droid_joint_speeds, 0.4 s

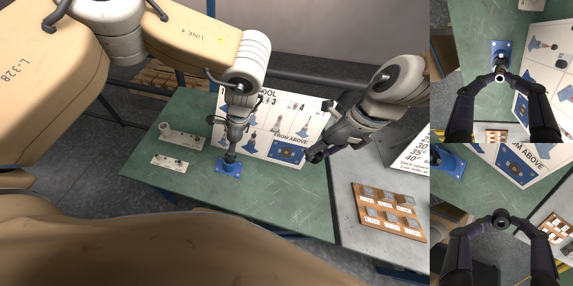R joints 125 32 -116 122 -69 21 -118, 332 -236 1085, 0 0 -100, 42 -91 0, 28, tips 0 -23 145, 0 22 146. L joints 108 -11 -112 84 -67 20 7, 354 6 1018, 0 0 -100, 100 1 0, 12, tips 0 12 145, 0 -17 146. Torso joints 595. Base. Head 11 57. Camera 86 12 1451, 53 11 -84, 20 -98 0

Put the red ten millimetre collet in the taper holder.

[0.00, 0.00, 0.00, 0.00, 0.00, 0.00, 0.00, 0.90, 0.000, 0.000, 0.000, 0.000, 0.000, 0.000, -0.02, -0.01, -0.01, -0.01, 0.01, -0.01, 0.00, 1.00, 0.000, 0.019, 0.015, 0.000, -0.019, 0.024, 0.000, 0.000, 0.000, 0.000, 0.00, 0.00]
